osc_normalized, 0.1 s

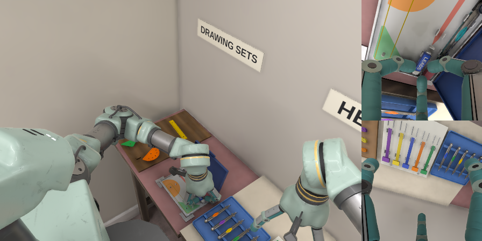R 482 9 895, 0 0 -100, 0 100 0, 142, tips 0 -82 147, 71 41 147, -71 41 147. L 404 283 686, 14 2 -99, 34 94 7, 22, tips 0 19 132, 17 -9 133, -16 -9 132. Base. Camera 139 -168 1505, 29 68 -67, 91 -41 -2

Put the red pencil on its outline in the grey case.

[0.000, 0.000, 0.000, 0.000, 0.000, 0.000, -1.00, 0.000, 0.000, 0.000, 0.000, 0.000, 0.000, 0.000, 0.000, 0.000, -0.009, 0.017, 0.042, -0.005, 0.007, 0.000, 0.69, 0.000, 0.000, 0.000, 0.000, 0.000, 0.000, 0.000, 0.000, 0.000, 0.000, 0.000, 0.000]
